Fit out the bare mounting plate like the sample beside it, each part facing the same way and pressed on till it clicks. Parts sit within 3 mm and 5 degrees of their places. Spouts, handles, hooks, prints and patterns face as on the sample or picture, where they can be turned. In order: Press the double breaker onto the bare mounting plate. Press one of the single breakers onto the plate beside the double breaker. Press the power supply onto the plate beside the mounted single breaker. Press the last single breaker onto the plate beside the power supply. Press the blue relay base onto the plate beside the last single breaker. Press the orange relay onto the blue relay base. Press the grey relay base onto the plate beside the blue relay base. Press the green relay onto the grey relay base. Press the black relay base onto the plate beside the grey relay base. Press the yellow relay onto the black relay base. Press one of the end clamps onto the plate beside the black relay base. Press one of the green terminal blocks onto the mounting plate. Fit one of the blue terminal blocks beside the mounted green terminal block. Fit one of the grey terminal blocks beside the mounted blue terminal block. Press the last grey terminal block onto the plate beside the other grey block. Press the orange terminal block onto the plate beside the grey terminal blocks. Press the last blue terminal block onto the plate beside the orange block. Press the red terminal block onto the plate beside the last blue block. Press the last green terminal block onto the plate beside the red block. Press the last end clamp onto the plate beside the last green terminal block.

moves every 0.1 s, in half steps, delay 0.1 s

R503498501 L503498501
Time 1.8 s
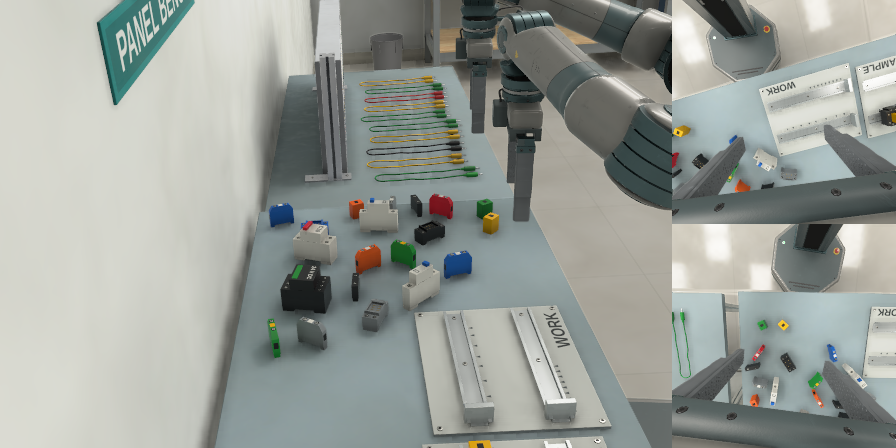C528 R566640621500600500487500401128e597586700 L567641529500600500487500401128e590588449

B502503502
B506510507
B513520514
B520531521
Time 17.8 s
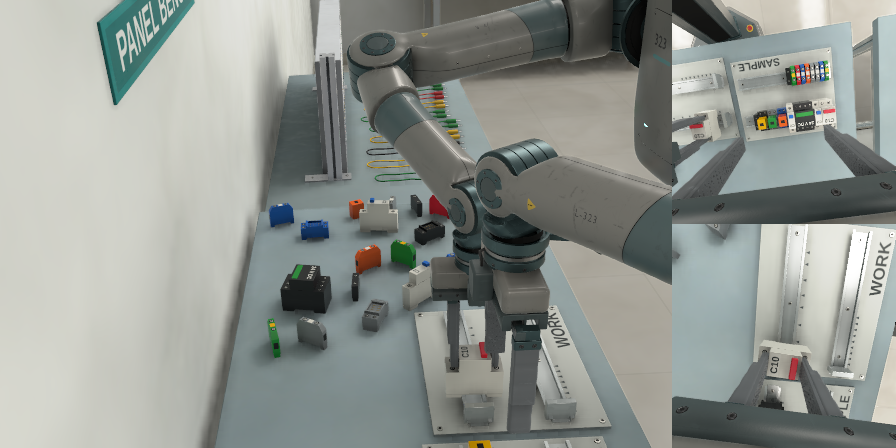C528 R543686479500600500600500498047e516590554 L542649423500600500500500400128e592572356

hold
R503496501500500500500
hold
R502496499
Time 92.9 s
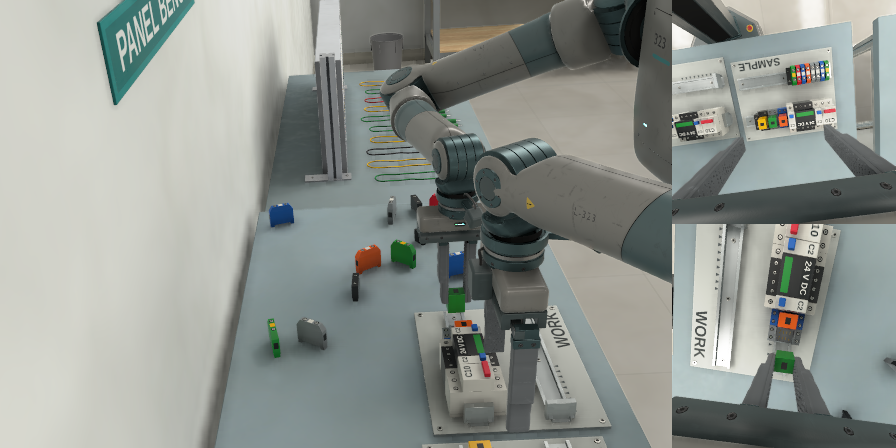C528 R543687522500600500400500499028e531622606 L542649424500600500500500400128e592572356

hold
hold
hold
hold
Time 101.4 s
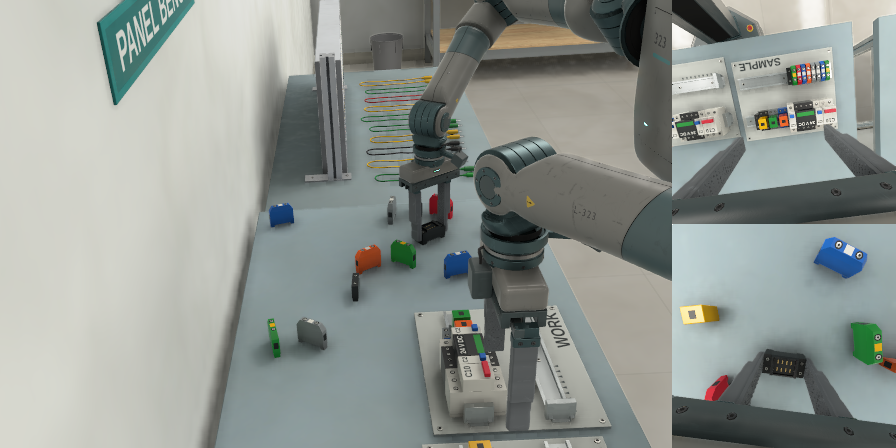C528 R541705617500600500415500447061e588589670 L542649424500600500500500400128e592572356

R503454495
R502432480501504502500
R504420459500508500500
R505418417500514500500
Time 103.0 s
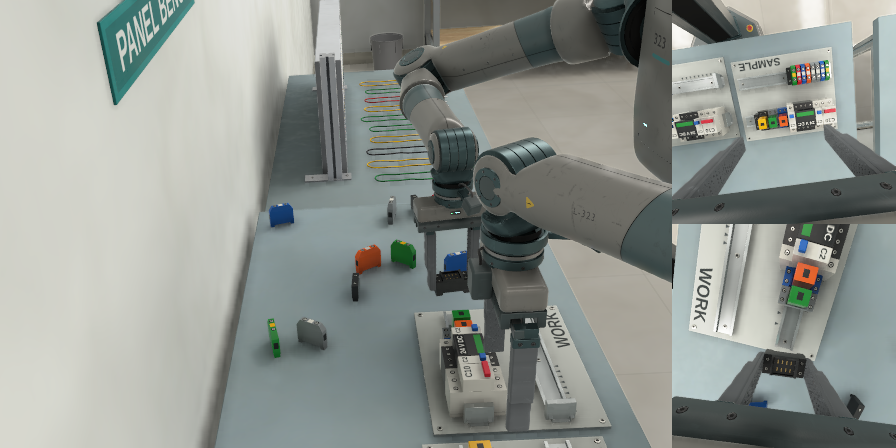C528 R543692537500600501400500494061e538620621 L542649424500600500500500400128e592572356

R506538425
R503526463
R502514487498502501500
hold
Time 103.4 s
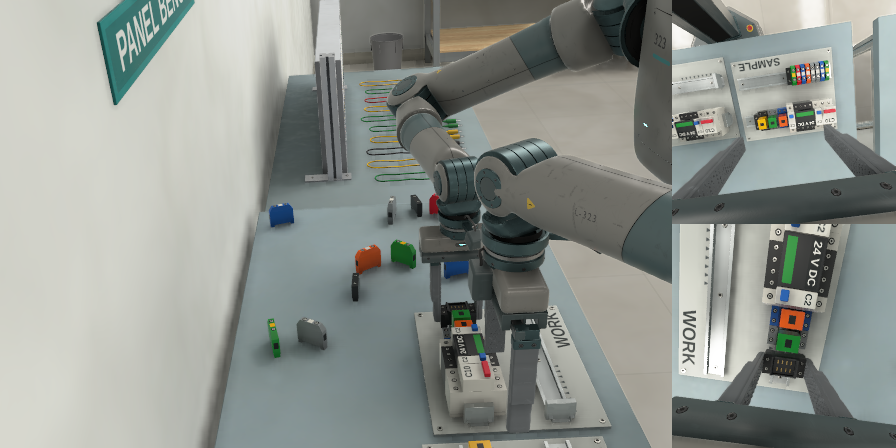C528 R543697527500600500400500499061e536626611 L542649424500600500500500400128e592572356

hold
hold
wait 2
R501496504
hold
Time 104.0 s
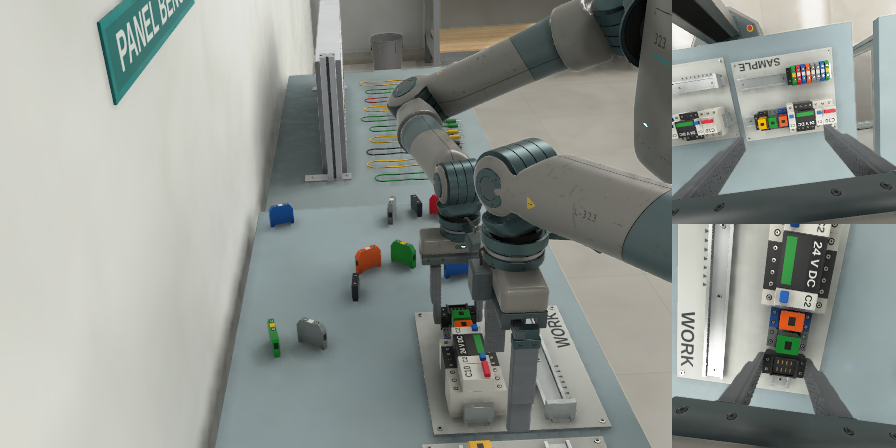C528 R543698527500600500400500500061e536627611 L542649424500600500500500400128e592572356

hold
hold
R501498502
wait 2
R503506497501502502500
R506512492
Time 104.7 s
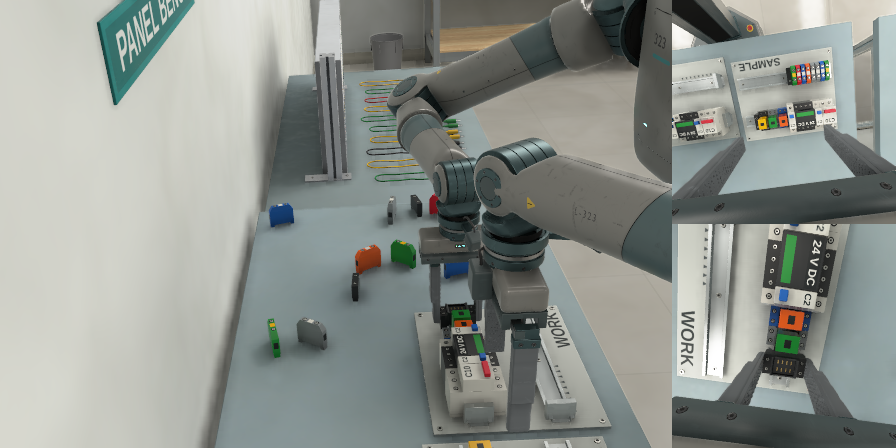C528 R543698527500600500400500500061e536626612 L542649424500600500500500400128e592572356

R505520490
R504520492
R503522497
R504524499
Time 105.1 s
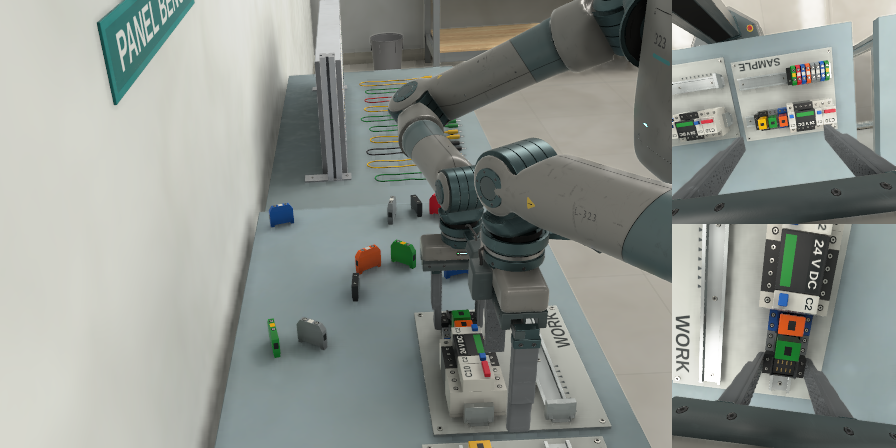C528 R544701526499600500400499501061e536629610 L542649424500600500500500400128e592572356

R503532501
R501538504
R502540506
R502538506
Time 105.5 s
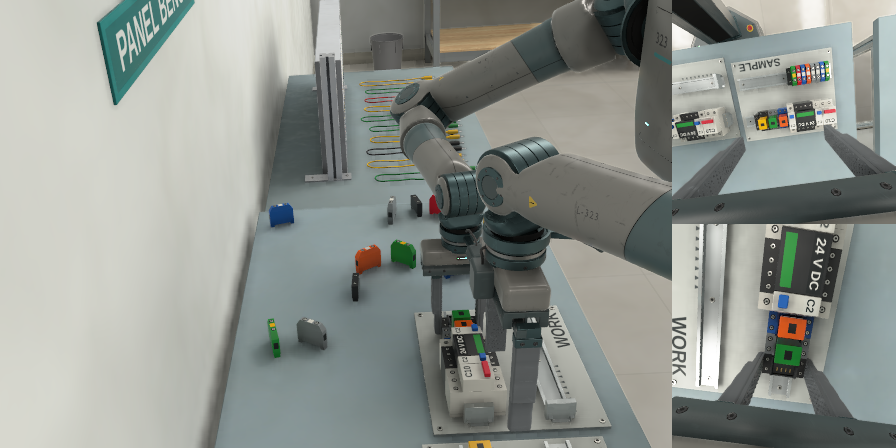C528 R544702525499600500400499500061e537629610 L543648424499600500500500400128e592572356

R502524506
R503510503
R503506503
hold
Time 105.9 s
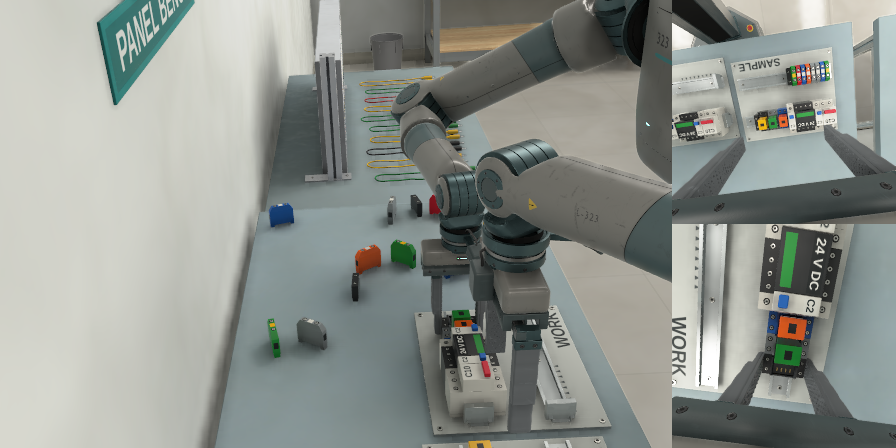C528 R544702525499600500400499500061e537630610 L542649424500600500500500400128e592572356

hold
hold
hold
hold
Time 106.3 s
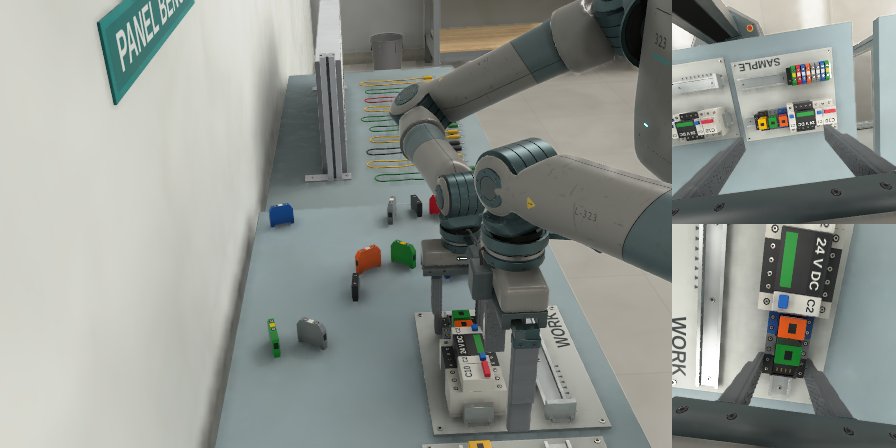C528 R544702525499600500400499500061e537630610 L542649424500600500500500400128e592572356

R503504503502500499515
R503502503
R503500503
R501490502
R501468502
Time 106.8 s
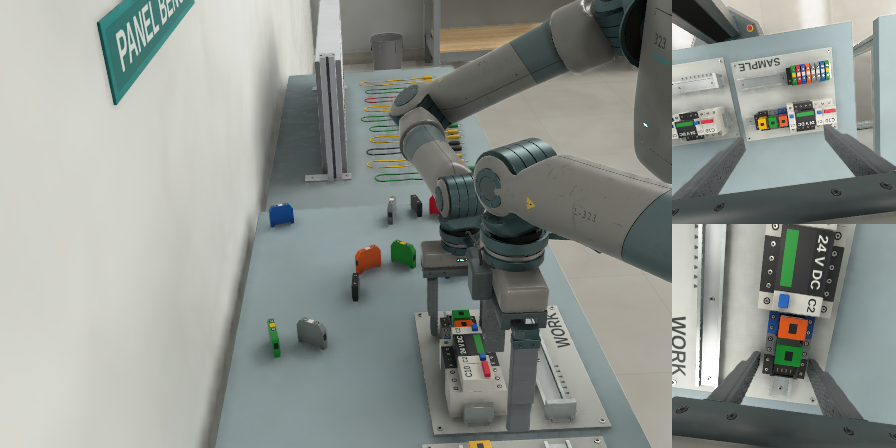C528 R544703525500600501400500500076e537630609 L542649424500600500500500400128e592572356

R502446506e483468505
R498432521498496501500
R495430544500490500500
R493444584500480500500
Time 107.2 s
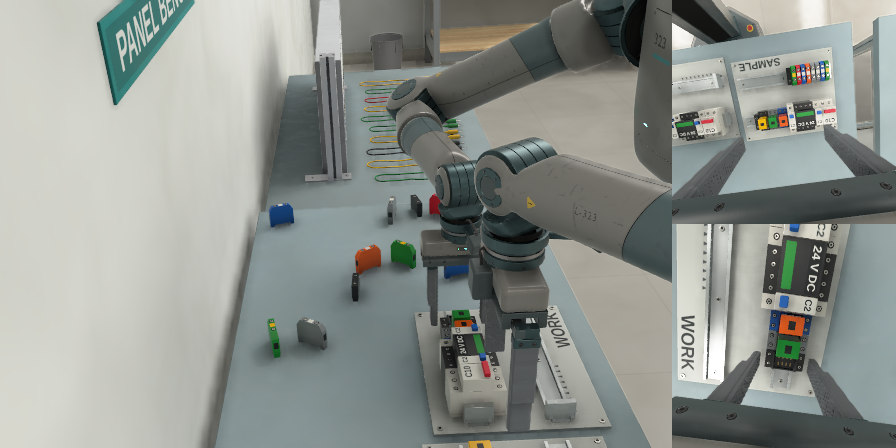C528 R543695527499600500400499500076e535624612 L542649424500600500500500400128e592572356

R492460620500472500500
R499476649500466500500
R505486662500464500500
R517492667502462499500
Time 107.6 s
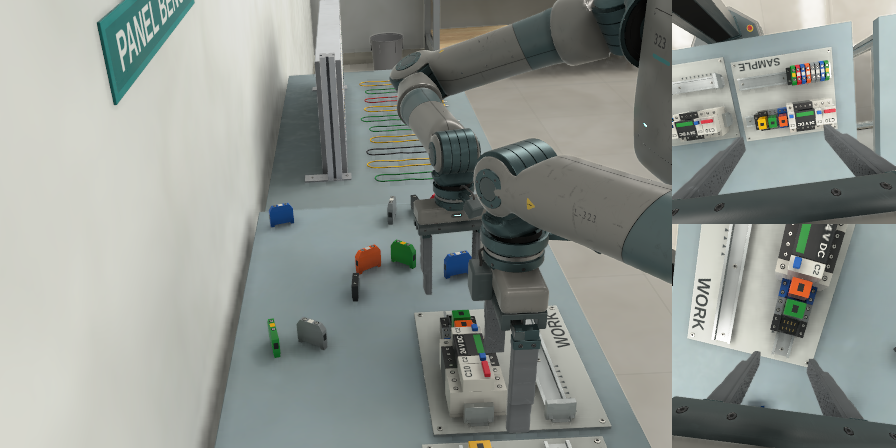C528 R542689545499600500401499484076e543614633 L542649424500600500500500400128e592572356

R528494667502462499500
R540496666502460499500
R552498666500460500500
R565502666500460500500
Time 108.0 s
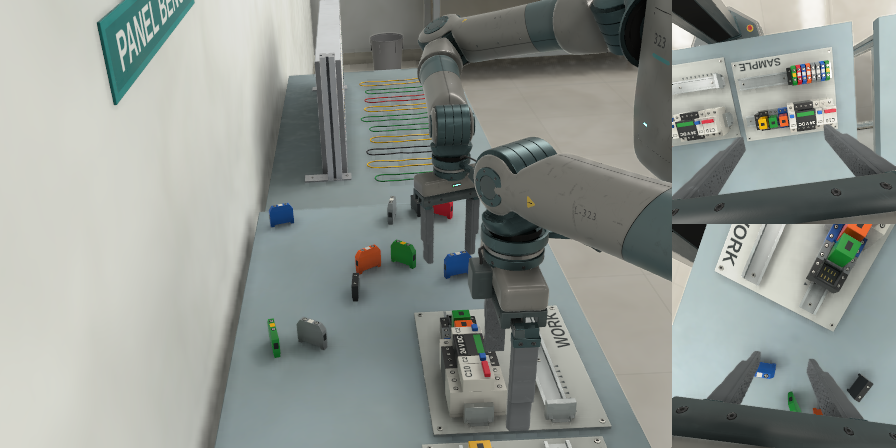C528 R546688572499600500407499464076e564602656 L542649424500600500500500400128e592572356

R576504667500462500500
R586508666502462499500
R596512665502462499500
R602516657502462499500
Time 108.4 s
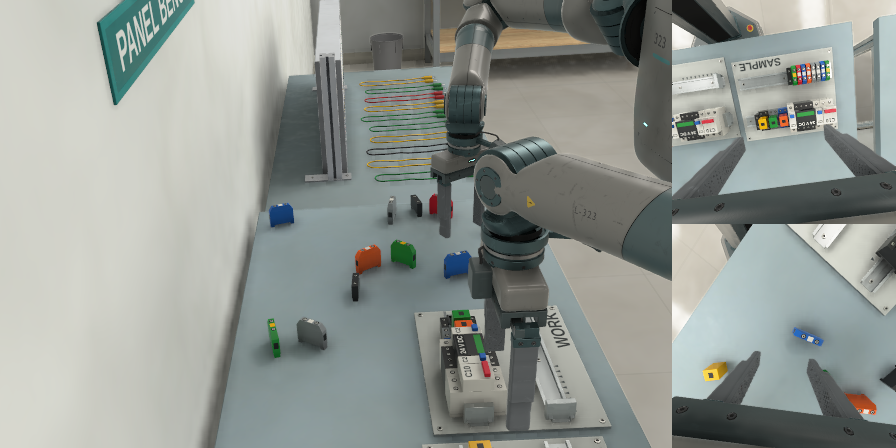C528 R559689599499600500417499445076e592585672 L542648424500600500500500400128e592572356

R601518642502466499500e644402530
R582518606502474499500
R555518569500484500500
R528512535500492500500
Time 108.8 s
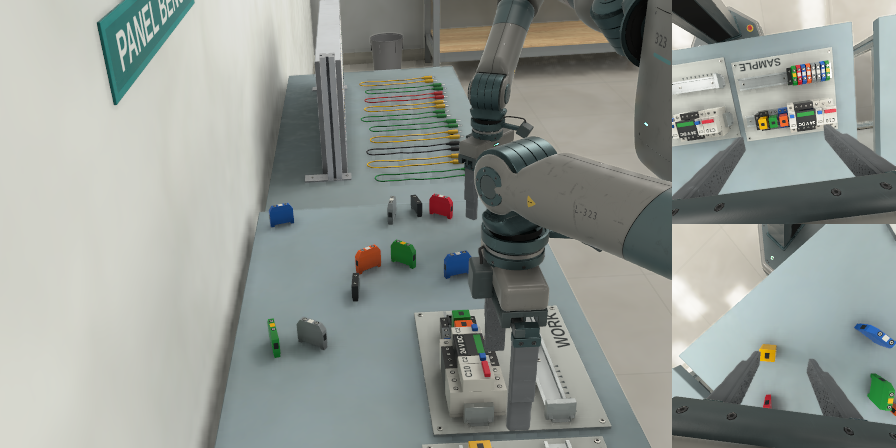C528 R573692620499600500428500431076e612572675 L542648424500600500500500400128e592572356

hold
hold
hold
R504498499
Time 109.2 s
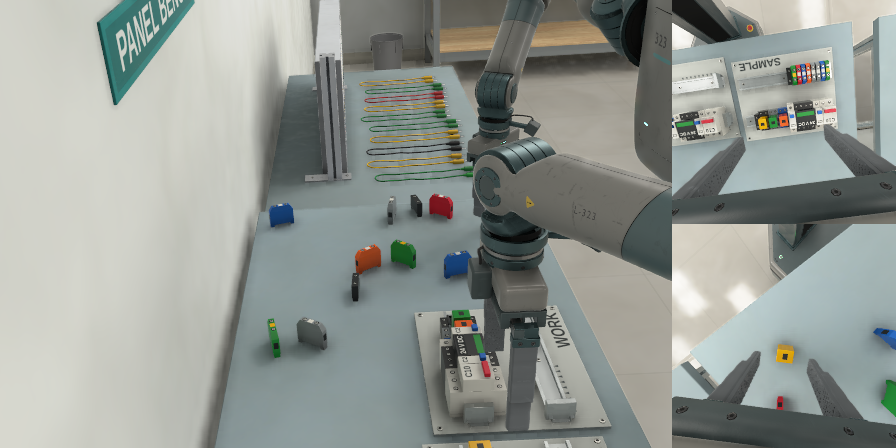C528 R575693623499600500430500429076e614571675 L542649424500600500500500400128e592572356

hold
hold
hold
R503500497
hold
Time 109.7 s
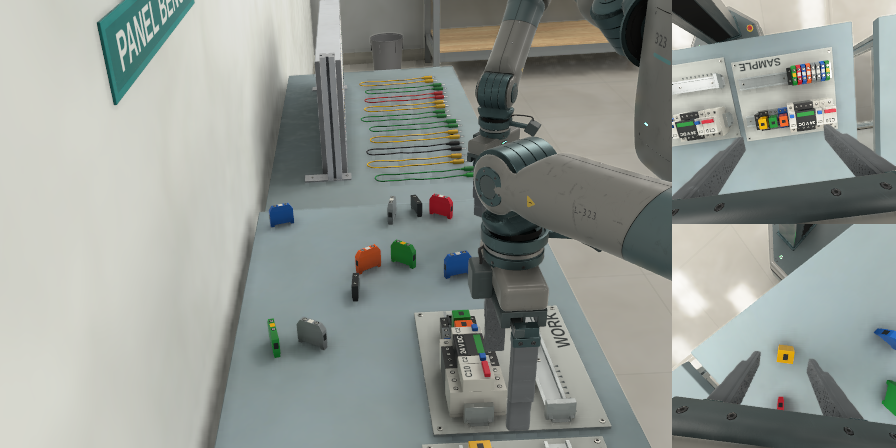C528 R576693623499600500430500429076e614571675 L542649424500600500500500400128e592572356

hold
R501498497
hold
hold
R501510497500498500500
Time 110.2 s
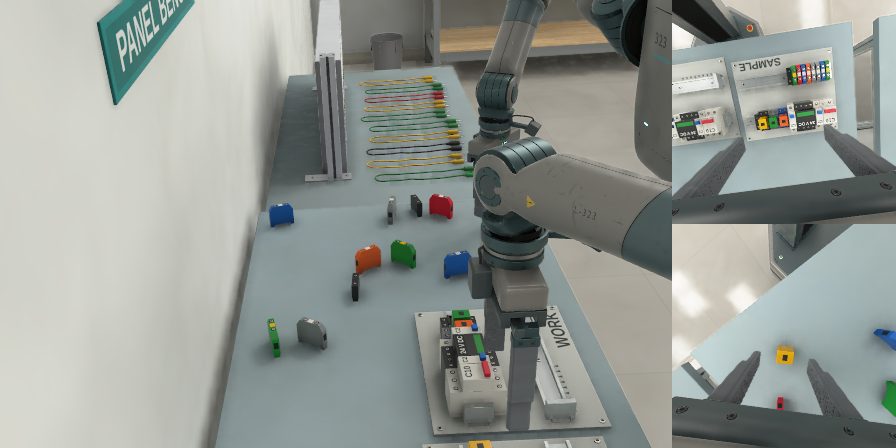C528 R576693623500600500430500429076e613571675 L542649424500600500500500400128e592572356

R501522497499496498500
R501536497
R500540500
R500536500
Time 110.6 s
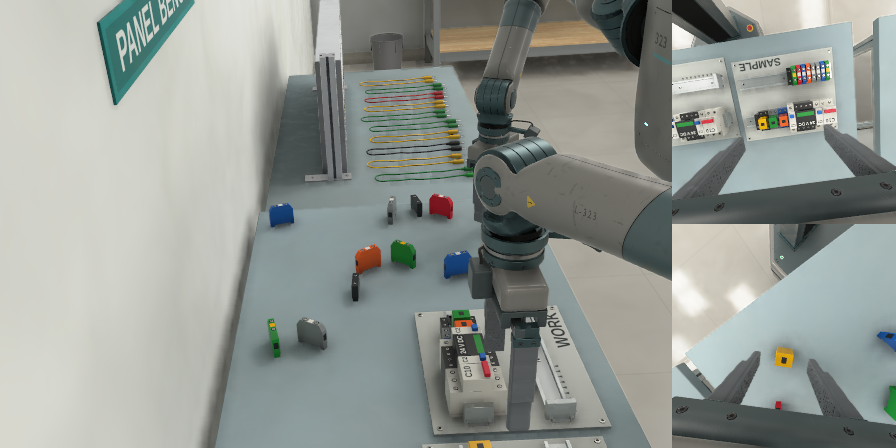C528 R576698623500600500431500428076e610574675 L542649424500600500500500400128e592572356

R502528499
R502516499
hold
hold
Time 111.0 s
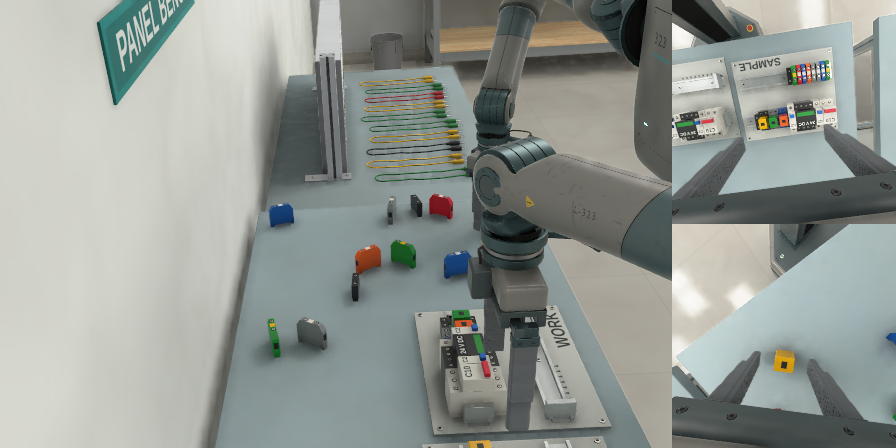C528 R575702623500600500431500428076e607576675 L542649424500600500500500400128e592572356

hold
R502498499501500502460
R502498499501500502460
R504498499500500500460
R504498499500500500460
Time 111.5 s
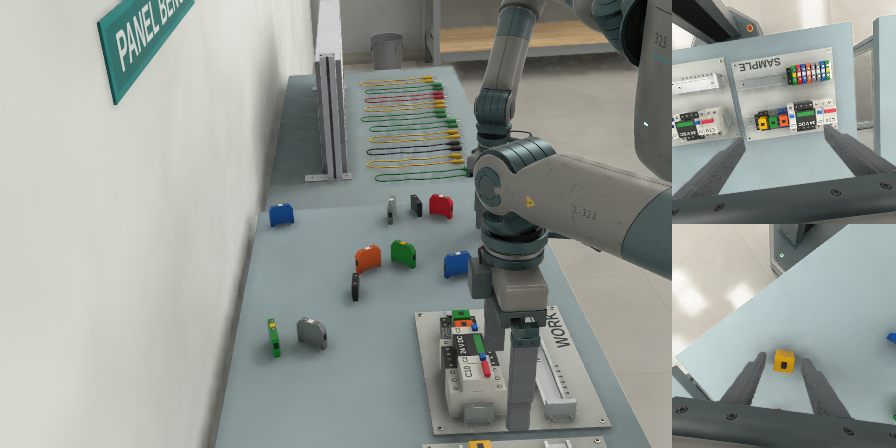C528 R575702623500600500431500428036e607576675 L542649424500600500500500400128e592572356

R502498499500500500465
R502500499
R502498499
R502490499
R502480499
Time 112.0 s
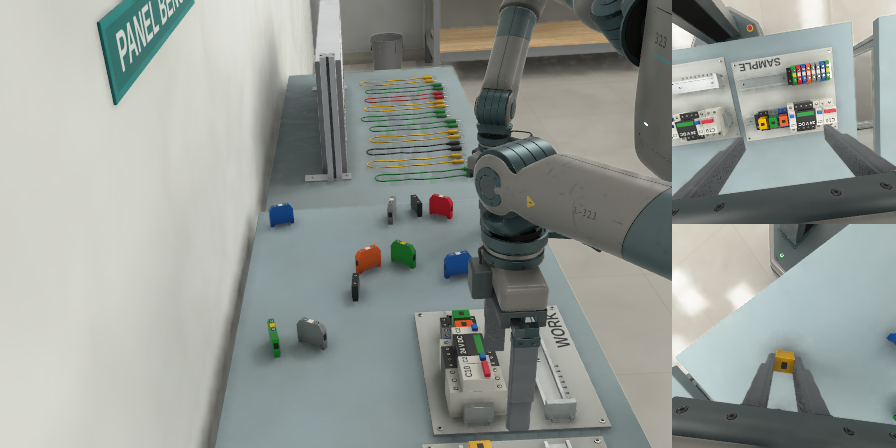C528 R576702623500600500431500428028e607576675 L542649424500600500500500400128e592572356

R502468499
R502462499
R502458499
R501456496
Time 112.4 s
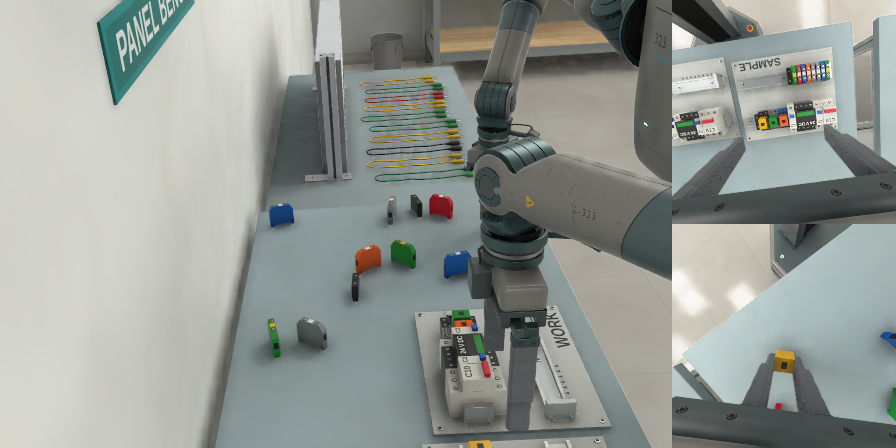C528 R576697623500600500431500428028e611573675 L542649424500600500500500400128e592572356

R489456487500502500500
R472456471500506500500
R438456436500516500500
R405458400500524500500
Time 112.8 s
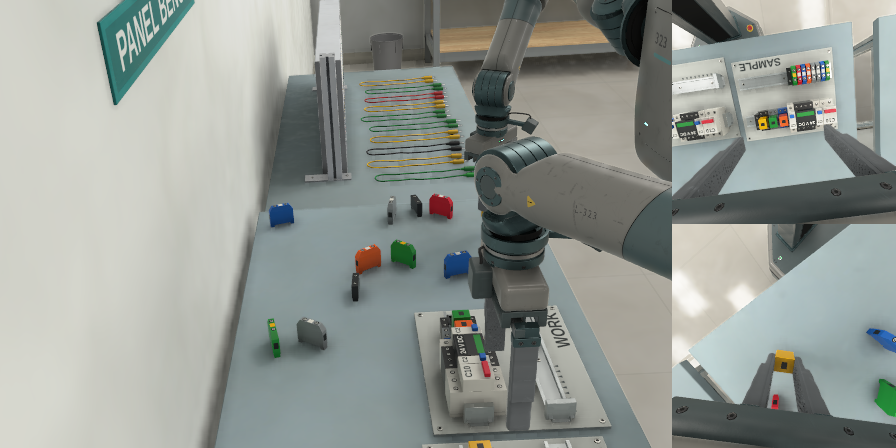C528 R572690619500600500429500430028e610572675 L542648424500600500500500400128e592572356

R383460369500532500500
R377464350500536500500
R387472343501538502500e314596431
R401480338501538502500e313588412
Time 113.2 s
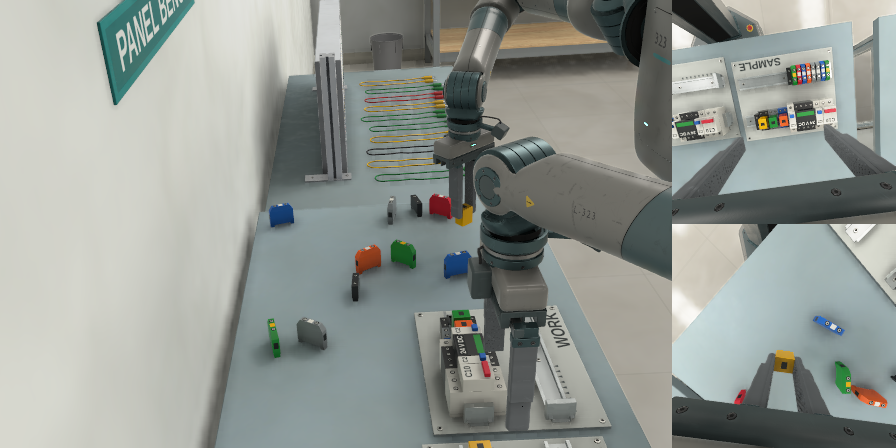C528 R553684597501600500417501445028e586588669 L542649424500600500500500400128e592572356

R420490339501538502500
R435496340501538502500
R451500339499538503500
R468502340498538501500
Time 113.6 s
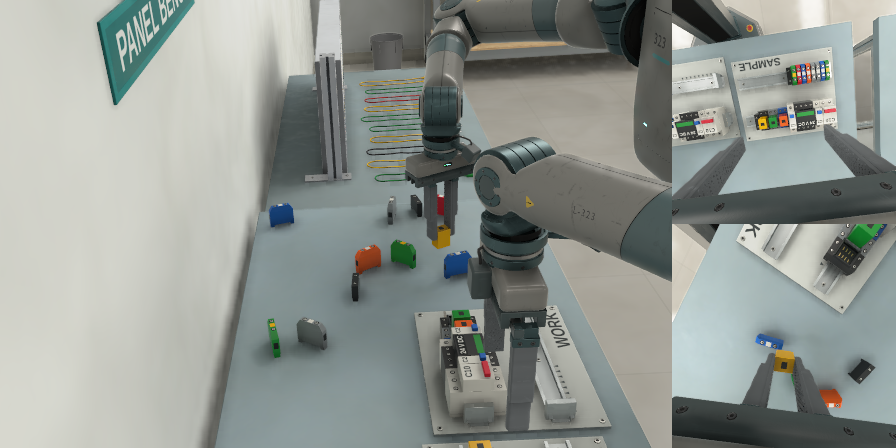C528 R540684572500600501407501463028e558601653 L542649424500600500500500400128e592572356

R485506339498538501500
R502508340500538500500e393568355
R518512343501538502500e408570347
R530512350501538502500e423566350
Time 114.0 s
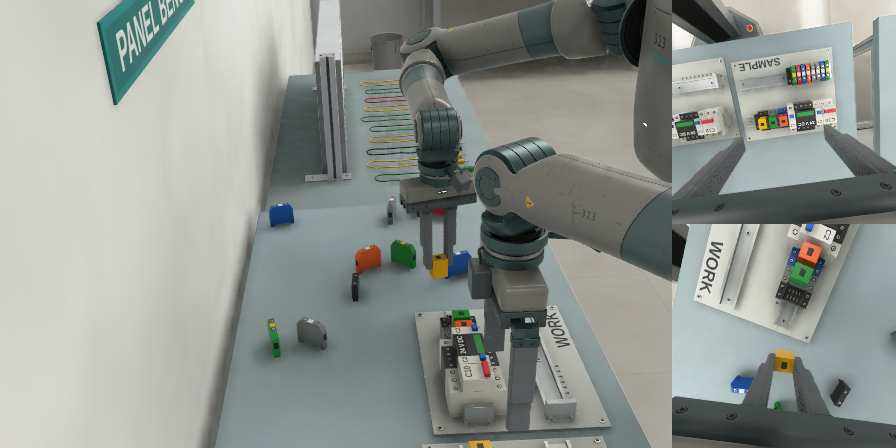C528 R538685546500600501401501484028e540612630 L542649424500600500500500400128e592572356

R536512375499532503500e447558372
R533510406498524501500
R524510444498514501500
R515510474
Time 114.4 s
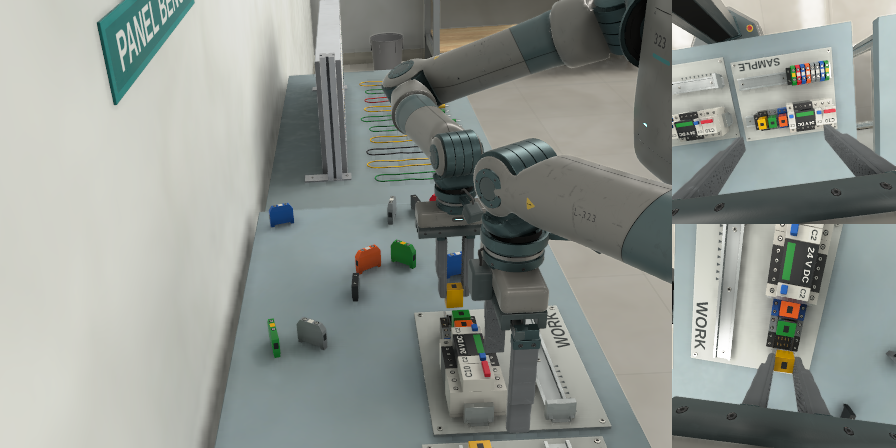C528 R543687528500600501400500499028e533620612 L542649424500600500500500400128e592572356

R506506492
hold
hold
hold
hold
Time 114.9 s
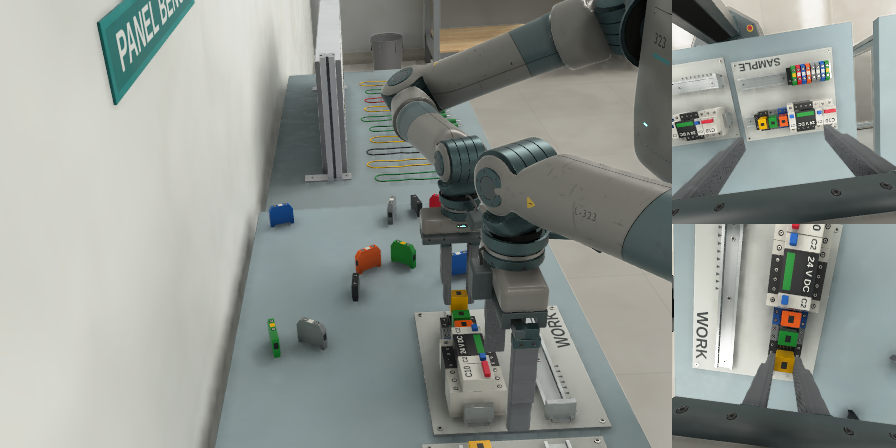C528 R544688527500600501400500500028e533622611 L542649424500600500500500400128e592572356

hold
R501498504
R502498506
hold
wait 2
